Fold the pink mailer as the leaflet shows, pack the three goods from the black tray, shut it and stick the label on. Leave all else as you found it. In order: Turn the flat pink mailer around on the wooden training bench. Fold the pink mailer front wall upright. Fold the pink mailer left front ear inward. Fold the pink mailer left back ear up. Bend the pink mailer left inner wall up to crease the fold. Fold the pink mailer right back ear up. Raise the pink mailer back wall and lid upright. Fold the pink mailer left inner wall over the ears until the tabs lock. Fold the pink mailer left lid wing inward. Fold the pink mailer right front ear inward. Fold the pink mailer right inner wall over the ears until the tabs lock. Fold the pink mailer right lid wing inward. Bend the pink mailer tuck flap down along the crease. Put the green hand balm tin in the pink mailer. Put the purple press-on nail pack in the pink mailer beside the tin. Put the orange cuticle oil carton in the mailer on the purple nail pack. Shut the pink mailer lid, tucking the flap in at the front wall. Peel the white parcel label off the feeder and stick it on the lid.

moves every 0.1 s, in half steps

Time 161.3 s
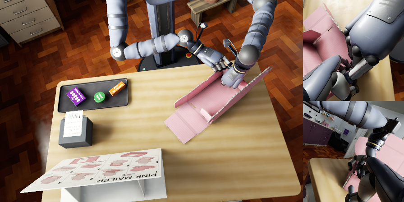C563 R561721398549585479560450437029t516517607i517578604m506544574r490540566l479539559e443710424 L572728389540583539570445545004t518467607i518441608m507455563r490457556l478459551e605681449

R499540494i499499505
hold
Ri499498507
Ri498498507
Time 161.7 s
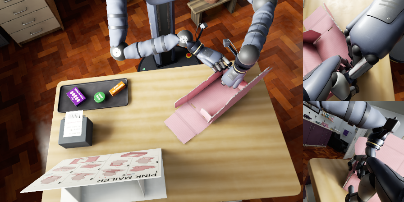C563 R561722398550584479559449437029t516517607i517579604m506544574r490540566l479539559e443711425 L572728389540583539570445545004t517467607i518440609m507455563r490457556l478459551e605681449

Ri498498508
hold
hold
Ri498498507
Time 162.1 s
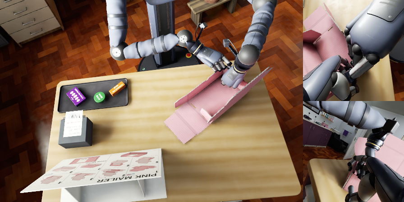C563 R561721398550584479559449437029t516517607i516578606m506544574r490540566l479539559e443711425 L572728389540583539570445545004t517467607i518440609m507455563r490457556l478459551e605681449

Ri498498507
R499538494 Lt499485486i503517492
R500522496i498498507 Lt499486487i503515493
R501506497e507488484 L500500500t499487489i503514494
